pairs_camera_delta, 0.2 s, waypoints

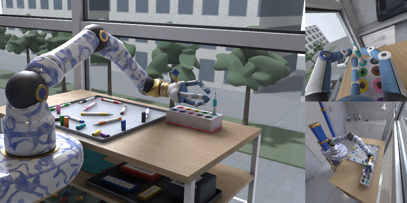R 198 -19 1363, 88 17 -44, -32 90 -29, 21, tips 0 -19 144, 19 11 146, -14 3 144. Base. Camera 1222, 2 -97 -25

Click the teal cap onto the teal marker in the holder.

position x=-101 y=-32 z=-14 rotation rx=+20.1 ry=-2.3 rz=+19.6 grip=+21 thumb thumb_x=+0 thumb_y=-9 thumb_z=+3 index index_x=+6 index_y=+3 index_z=+1 middle middle_x=-12 middle_y=+12 middle_z=+3
